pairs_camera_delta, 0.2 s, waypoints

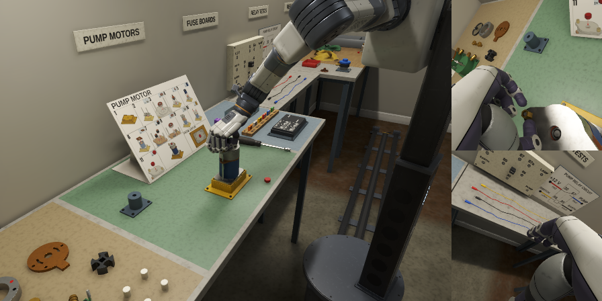R 711 -652 1441, -1 88 48, -73 -33 60, 96, tips 15 -12 123, 21 106 124, 4 106 125, -13 107 122, -28 104 102. L -9 7 958, 0 88 47, 89 -21 40, 10, tips 17 -29 106, 17 -65 108, 6 -43 74, -10 -40 66, -21 -39 59. Camera 608, 0 -88 -48

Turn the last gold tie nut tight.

R: position x=+0 y=+0 z=+0 | L: position x=+0 y=+0 z=+0 rotation rx=+0.0 ry=-0.1 rz=-0.1 grip=-1 thumb thumb_x=+0 thumb_y=-2 thumb_z=+0 index index_x=+0 index_y=+3 index_z=+0 middle middle_x=+0 middle_y=+0 middle_z=-1 ring ring_x=+0 ring_y=+0 ring_z=+0 little little_x=+0 little_y=+0 little_z=+0
